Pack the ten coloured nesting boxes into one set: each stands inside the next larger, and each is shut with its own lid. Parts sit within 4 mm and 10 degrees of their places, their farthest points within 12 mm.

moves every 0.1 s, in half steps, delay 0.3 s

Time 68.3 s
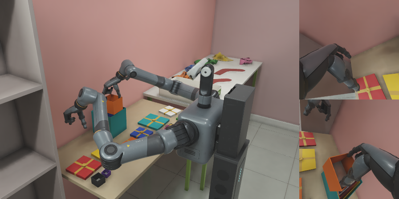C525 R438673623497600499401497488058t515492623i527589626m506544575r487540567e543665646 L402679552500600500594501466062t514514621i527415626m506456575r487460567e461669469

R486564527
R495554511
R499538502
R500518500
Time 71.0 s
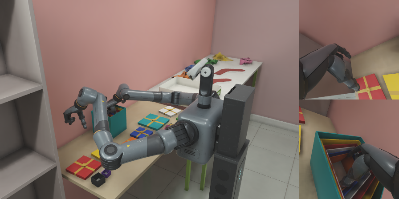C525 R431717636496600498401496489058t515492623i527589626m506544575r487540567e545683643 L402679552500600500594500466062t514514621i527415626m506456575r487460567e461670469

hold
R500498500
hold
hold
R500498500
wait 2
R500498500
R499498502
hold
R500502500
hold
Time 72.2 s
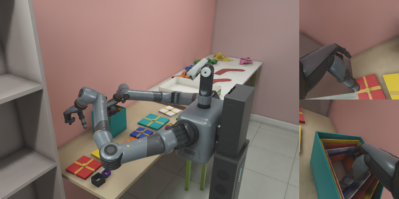C525 R431716636496600498401496489058t515492623i527589626m506544575r487540567e545683643 L402679552500600500594500466062t514514621i527415626m506456575r487460567e461670469

hold
hold
Rt502509501i499489500
Rt502510501i499487500
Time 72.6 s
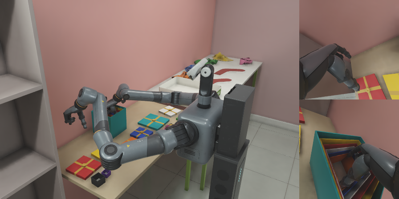C525 R430717636496600498401496489058t515492623i527589626m506544575r487540567e545683643 L402679552500600500594500466062t514514621i527415626m506456575r487460567e461670469

Ri499488500
hold
Rt500501500
hold
hold
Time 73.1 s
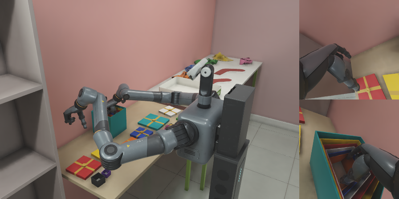C525 R430717636496600498401496489042t517502624i526576626m506544575r487540567e545683643 L402679552500600500594500466062t514514621i527415626m506456575r487460567e461670469

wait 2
R502480501
R505456503
R516428508500502500500
R528414515500506500500
R548414525501516498500
R563422535499526497500
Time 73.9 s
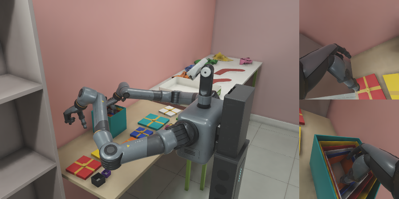C525 R431713637496600498401496489042t517502624i526576626m506544575r487540567e545681644 L402679552500600500594500466062t514514621i527415626m506456575r487460567e461670469

R572438540499532497500
R575454542499536497500e561486534
R576468540499536497500e561484531
R575476542499538497500
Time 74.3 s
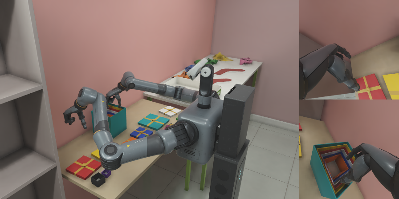C525 R440695642496600499400496500042t517502624i526576626m506544575r487540567e551676650 L402679552500600500594500466062t514514621i527415626m506456575r487460567e461670469

R573484541499538497500
R573488541499536497500
R576490540499536497500
R577490543499538497500
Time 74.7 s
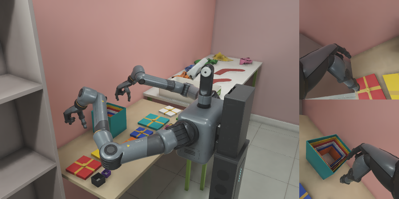C525 R456687650497600500404497527042t517502624i526576626m506544575r487540567e565673656 L402679552500600500594500466062t514514621i527415626m506456575r487460567e461669469

R580490545500538496500
R585488546499534494500
R580488543499528497500
R568490538499522497500
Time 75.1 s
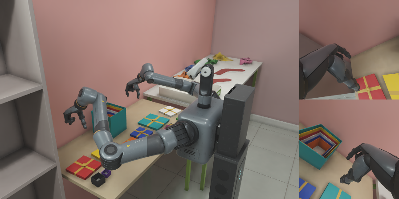C525 R472684659498600500415498552042t517502624i526576626m506544575r487540567e578672659 L402679552500600500594500466062t514514621i527415626m506456575r487460567e461669469

R552494530499516497500
R535496519499510497500e536484499
R518498509
hold
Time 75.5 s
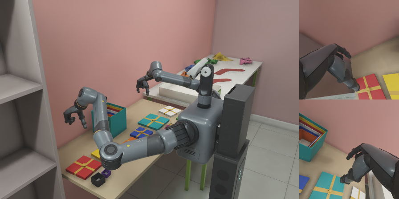C525 R489682668500600500428500569042t517502624i526576626m506544575r487540567e591669660 L402679552500600500594500466062t514514621i527415626m506456575r487460567e461669469

R500500500500500500500
hold
B499500500
B490500499
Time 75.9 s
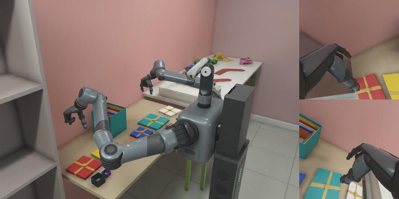C525 R494681671501600500431501573042t517502624i526576626m506544575r487540567e596667660 L402679552500600500594500466062t514514621i527415626m506456575r487460567e461669469

B476500499
B464500498
B463500497
B474500497
hold
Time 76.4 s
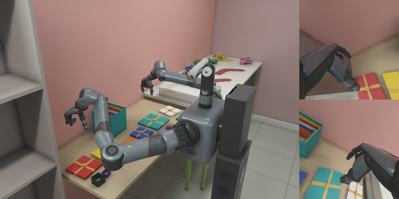C525 R496682669502600499431502572042t517502624i526576626m506544575r487540567e599667658 L404680550500600500594500467062t514514621i527415626m506456575r487460567e465669466

hold
hold
hold
R508492495
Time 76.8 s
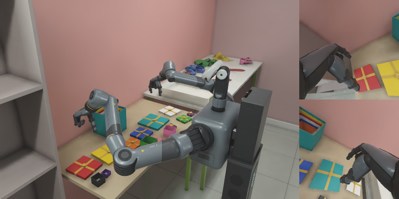C525 R509680662500600500431500573042t516502624i526576626m506544575r487540567e610667651 L416678544499600501594501466062t514514621i527415626m506456575r487460567e474669461

hold
hold
hold
hold
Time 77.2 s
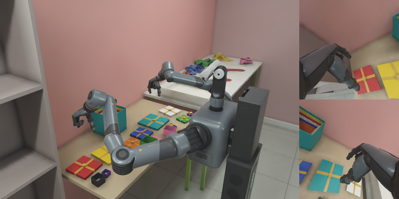C525 R508681663501600500432501573042t516502624i526576626m506544575r487540567e609667652 L415679545499600500594501466062t514514621i527415626m506456575r487460567e474669461

hold
R500506481500496500500t500503500i500503499
R497514460500492500500t500508500
R494522435500486500500t500510500
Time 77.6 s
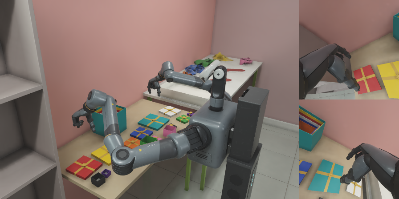C525 R507681663501600500431501573042t517502624i526576626m506544575r487540567e609667652 L414679545500600500594500466062t514514621i527415626m506456575r487460567e474669461

R491528416500480500500t500501500i500497500
R491532405500472500500t501509500i499486498m500500498r500500498
R490534402499466502500t500502500i500501500m500500501r500499500
R491534405499466502500m500500501r500500501
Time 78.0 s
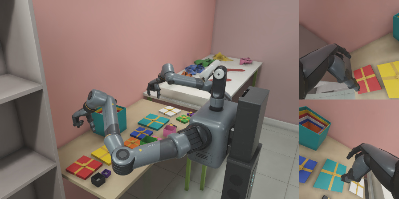C525 R506684655501600500427501569037t517508624i526579625m506544575r487540567e609668652 L414679545500600500594500466062t514514621i527415626m506456575r487460567e474669461

R493532409500464500500t500500499m500500501r500500501
R493530413500464500500
R490528414499464502500t500501500
R490530414499464502500
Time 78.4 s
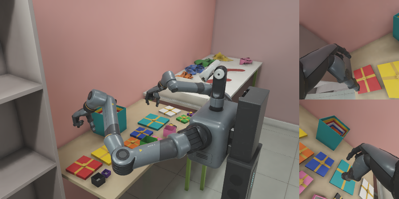C525 R504691635500600500414500550031t517512624i526576625m506544575r487540567e607673651 L415679545500600500594500466062t514514621i527415626m506456575r487460567e474669461

R493532413499464502500
R492536410497464501500
R492538408500466500500
R491542409500468500500
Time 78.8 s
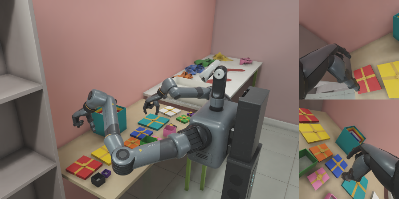C525 R502697616500600500403499526032t517513624i526579625m506544575r487540567e603678651 L415679545500600500594500466062t514514621i527415626m506456575r487460567e474669461

R491546412499470502500
R493548425499476502500
R497546441500484500500
R497540463500492500500
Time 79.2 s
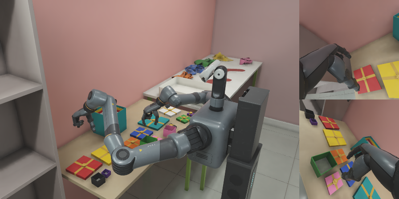C525 R500706596500600500400500500032t517513624i526579625m506544575r487540567e595685649 L415679545500600500594500466062t514514621i527415626m506456575r487460567e474669461

R498532480
R500520493
hold
hold
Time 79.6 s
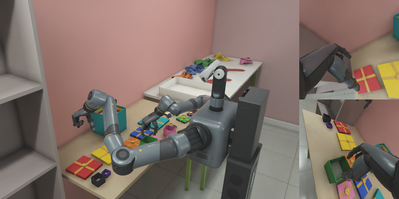C525 R499715583499600500401499487032t517513624i526579625m506544575r487540567e589691645 L414679545500600500594500466062t514514621i527415626m506456575r487460567e474669461

R500498500
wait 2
R500506500
R499512502498498499500
R499514502
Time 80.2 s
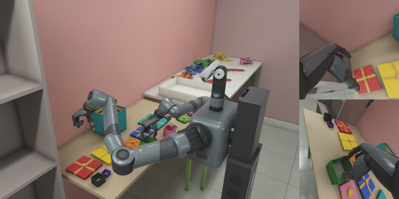C525 R499718582499600500401499487032t517513624i526579625m506544575r487540567e589693645 L414679545500600500594500466062t514514621i527415626m506456575r487460567e474669461

R502514501
R502516501
R500516500
R500510500
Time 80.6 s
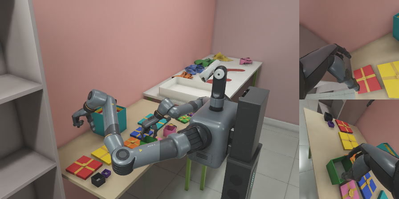C525 R499720582499600499401499486032t517513624i526579625m506544575r487540567e590693644 L414679545500600500594500466062t514514621i527415626m506456575r487460567e474669461

Re502496504
R500500500
hold
hold
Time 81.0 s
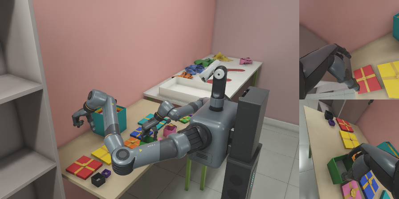C525 R499723583500600499401499486032t517513624i526579625m506544575r487540567e591694644 L415679545500600500594500466062t514514621i527415626m506456575r487460567e474669461

hold
Rt499493500i501509500
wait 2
Ri500503500
Rt499495499i501506499
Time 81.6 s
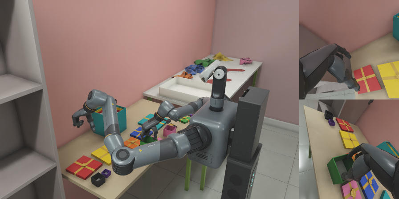C525 R499723583499600499401499486034t517512624i527581625m506544575r487540567e591694644 L414679545500600500594500466062t514514621i527415626m506456575r487460567e474669461

Rt499493499i501509499
Ri501510499
Rt499492499i501512498
Rt498490499
Rt498488500i501512499
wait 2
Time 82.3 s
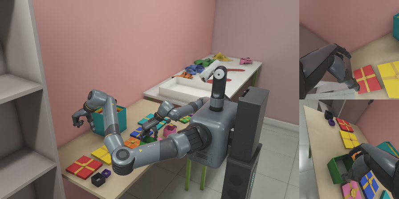C525 R499723583500600499401499486039t516510623i527587625m506544575r487540567e591694644 L414679545500600500594500466062t514514621i527415626m506456575r487460567e474669461

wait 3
R498502499
hold
hold
Rt499495498i500502499
Rt500497498i501504498
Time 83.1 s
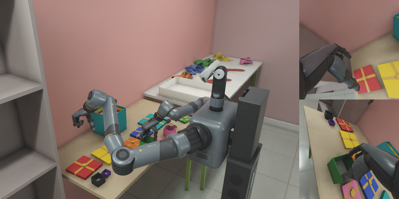C525 R499723582500600499401500486039t516510624i527587625m506544575r487540567e591694644 L415679545500600500594500466062t514514621i527415626m506456575r487460567e474669461

R500498500t500499498i501505498
R502490501i501508499
R500480500t500496500
R500470500t499492501i500503501
R500472500
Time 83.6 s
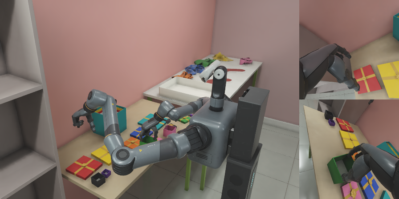C525 R499723582500600499401500486039t516511623i527588624m506544575r487540567e591694644 L414679545500600500594500466062t514514621i527415626m506456575r487460567e474669461

hold
hold
hold
R497480501
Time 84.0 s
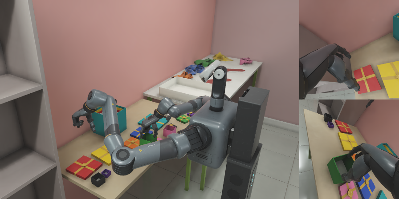C525 R499717583499600499401499487039t516509624i527587625m506544575r487540567e589692645 L414679545500600500594500466062t514514621i527415626m506456575r487460567e474669461

R492460505
R478442517
R463430529
R449426541500502500500
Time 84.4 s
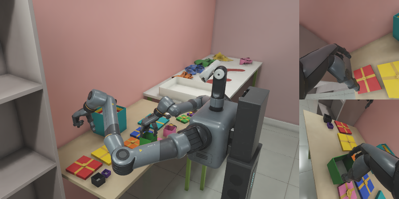C525 R498715583499600499401499486040t516509624i527586625m506544575r487540567e589691645 L415679545500600500594500466062t514514621i527415626m506456575r487460567e474669461

R442432548
R437438552
R433442555
R429446557499502502500
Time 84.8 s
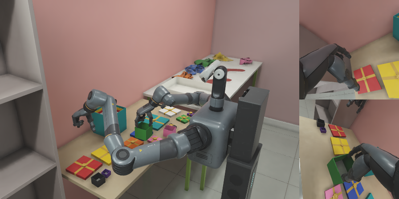C525 R489700590500600499401500487040t516509624i527586625m506544575r487540567e582684646 L415679545500600500594500466062t514514621i527415626m506456575r487460567e474669461

R429450557
R428454559502502501500
R425456559502502501500
R425458559
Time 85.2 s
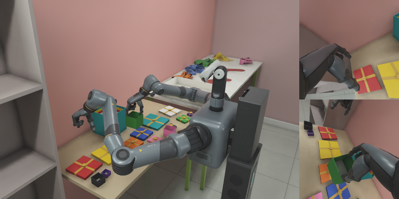C525 R475689602500600498401499488040t516509624i527586625m506544575r487540567e574677646 L415679545500600500594501466062t514514621i527415626m506456575r487460567e474669461

R425462559502502501500
R424470561
R422480564502502501500
R420496563
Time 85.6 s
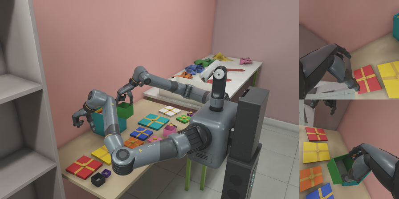C525 R459679615500600499401500489040t516509624i527586625m506544575r487540567e563670642 L414679545500600500594501466062t514514621i527415626m506456575r487460567e474669461

R421514562501502503500
R433542555501502503500
R447564543502502501500
R466574528502502501500
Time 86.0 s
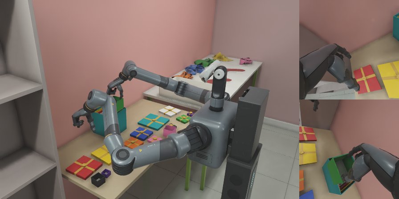C525 R442676628500600499401500489040t516509624i527586625m506544575r487540567e551662634 L415679545500600500594501466062t514514621i527415626m506456575r487460567e474669461

R482570514
R493556507
R498540503
R500520500
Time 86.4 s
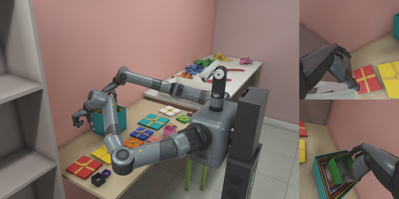C525 R433689636500600499400500490040t516509624i527586625m506544575r487540567e542661624 L414679545500600500594500466062t514514621i527415626m506456575r487460567e474669461

hold
R500498500
Re502492504
hold
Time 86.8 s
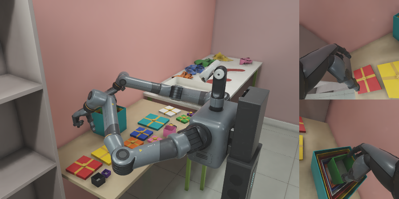C525 R432696637500600499400500491040t516509624i527586625m506544575r487540567e542665624 L414679545500600500594500466062t514514621i527415626m506456575r487460567e474669461

hold
R503502499
R502506501
R502512501
